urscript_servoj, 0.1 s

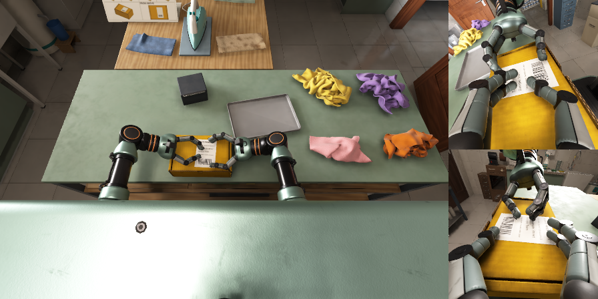R joints 1 -7 74 66 -83 -22, 405 41 941, 1 95 -30, 99 3 14, 79, tips 0 -49 145, 12 47 146, -12 48 146. L joints 0 10 81 73 -88 -31, 404 97 942, -1 -89 -45, -92 18 -34, 14, tips 0 14 144, 12 -17 146, -12 -18 147. Torso joints 889. Base. Head 0 66. Camera 108 -1 1628, 41 0 -91, 0 -100 0
servoj([0.0209, -0.1284, 1.2850, 1.1544, -1.4483, -0.3795]) # right
rq_move(95) # right
set_thumb([0.000, -0.049, 0.145]) # right
set_index([0.012, 0.047, 0.146]) # right
set_middle([-0.012, 0.048, 0.146]) # right
servoj([-0.0017, 0.1751, 1.4223, 1.2793, -1.5359, -0.5403]) # left
rq_move(226) # left
set_thumb([0.000, 0.014, 0.144]) # left
set_index([0.012, -0.017, 0.146]) # left
set_middle([-0.012, -0.018, 0.147]) # left
set_torso([0.889])
set_base([0.000, 0.000, 0.0000])
set_head([0.0017, 1.1504])

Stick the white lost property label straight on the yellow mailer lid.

servoj([0.0226, -0.1285, 1.2709, 1.1487, -1.4359, -0.4065]) # right
rq_move(142) # right
set_thumb([0.000, -0.031, 0.144]) # right
set_index([0.012, 0.034, 0.146]) # right
set_middle([-0.012, 0.034, 0.146]) # right
servoj([0.0001, 0.1821, 1.4121, 1.2696, -1.5323, -0.4955]) # left
rq_move(191) # left
set_thumb([0.000, 0.030, 0.147]) # left
set_index([0.012, -0.021, 0.146]) # left
set_middle([-0.012, -0.021, 0.146]) # left
set_torso([0.888])
set_base([0.000, 0.000, 0.0001])
set_head([0.0045, 1.1497])
